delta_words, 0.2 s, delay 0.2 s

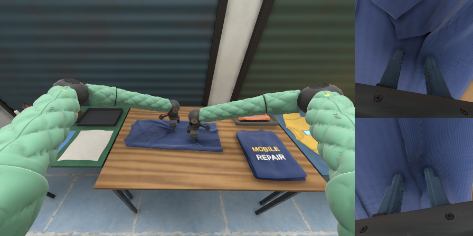R 106 696 556, 0 100 -1, -2 -1 -100, 32. L -30 695 653, 0 100 0, 0 0 100, 32. Base. Head 0 41. Camera 1515, 0 67 74, 100 0 0

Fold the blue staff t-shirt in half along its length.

R right 1 up 16 away 6 tipaway 0 L up 16 near 6 tipaway 0 B500500500 E500500
